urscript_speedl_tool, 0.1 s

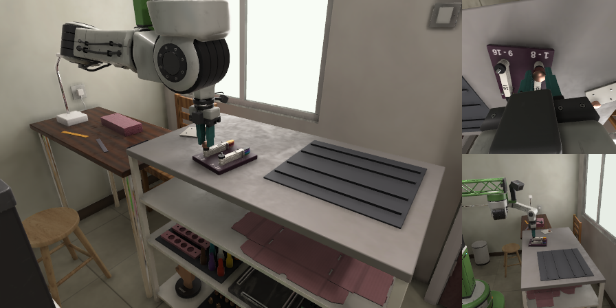R -90 402 926, 0 100 0, -83 0 56, 27. Base. Camera 1321, -1 44 90, 100 1 0

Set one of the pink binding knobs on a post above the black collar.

speedl(in_tool([0.000, 0.000, 0.010, 0.01, 0.00, 0.03]), a=5)
rq_move(141)
set_base([0.000, 0.000, 0.00])
